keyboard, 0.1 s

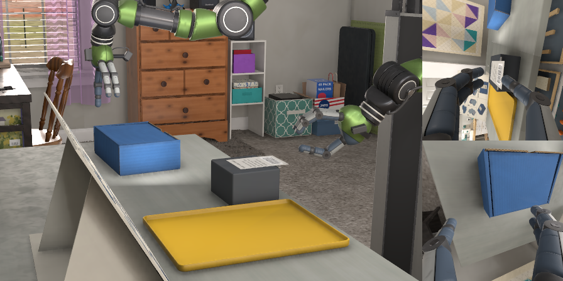R -286 305 1736, 10 94 -33, 42 -34 -84, 126, tips 0 -74 145, 12 73 146, -12 73 146. L 207 334 1397, -97 25 -8, 24 97 10, 30, tips 0 24 146, 12 -23 147, -12 -23 147. Base. Camera 454, 0 24 97, 100 -1 0

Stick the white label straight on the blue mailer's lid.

-
